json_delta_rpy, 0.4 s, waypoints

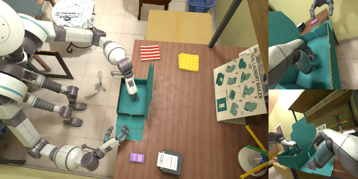R 685 -259 847, 15 90 -42, 88 7 47, 85, tips 21 6 153, 30 111 155, 6 111 155. L 744 14 784, 8 4 -100, -50 87 -1, 23, tips 21 -36 153, 30 -79 154, 6 -80 154. Base. Camera 849 -447 1881, -8 41 -91, 99 12 -3

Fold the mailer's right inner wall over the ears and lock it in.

{"right": {"position": {"x": -33.9, "y": -27.3, "z": -30.6}, "rotation": {"roll": -14.5, "pitch": -10.7, "yaw": 4.3}, "grip": 0.99, "thumb": {"thumb_x": 0.0, "thumb_y": -18.5, "thumb_z": -1.0}, "index": {"index_x": 0.0, "index_y": 14.5, "index_z": 0.1}, "middle": {"middle_x": 0.0, "middle_y": 17.5, "middle_z": -0.9}}, "left": {"position": {"x": -0.4, "y": 1.1, "z": -14.9}, "rotation": {"roll": 0.6, "pitch": -0.1, "yaw": -0.2}, "grip": 0.21, "thumb": {"thumb_x": 0.2, "thumb_y": -0.4, "thumb_z": 0.1}, "index": {"index_x": 1.0, "index_y": -4.0, "index_z": 1.0}, "middle": {"middle_x": 0.0, "middle_y": -0.6, "middle_z": 0.2}}, "base": {"forward": 0.0, "left": -0.1, "turn_left": 0.0}}
